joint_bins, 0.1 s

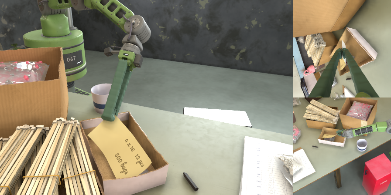R joints 13 76 32 -47 58 167, 902 -393 965, 19 -68 -71, -29 65 -70, 1. Torso joints 20. Camera 1407 -867 1382, -54 71 -46, 79 61 1

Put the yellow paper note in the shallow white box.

128 132 124 132 128 126 0 128
